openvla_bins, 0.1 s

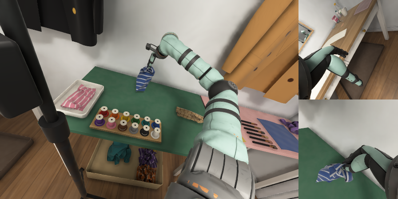R -2 -191 673, -45 66 61, 2 -67 74, 0, tips 12 30 105, 18 40 105, 5 40 105. L -608 114 140, -26 73 63, 86 47 -19, 81, tips 13 10 103, 18 -89 104, 3 -89 105. Base. Head -55 30. Camera 498, 26 -73 -63

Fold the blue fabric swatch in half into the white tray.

128 124 135 129 128 128 0 128 128 128 128 128 128 128 128 128 128 128 128 128 128 128 255 128 128 128 128 128 128 128 128 128 128 128 128 128 128
